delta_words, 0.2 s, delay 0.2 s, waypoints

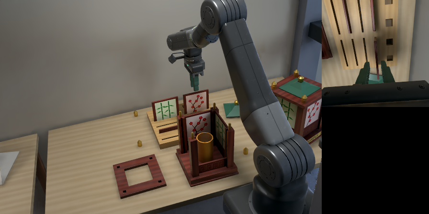R 69 735 1218, 0 100 0, -26 0 97, 26. Camera 899, -6 56 83, 99 10 0

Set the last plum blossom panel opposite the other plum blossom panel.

R right 2 down 13 away 5 tipaway 0
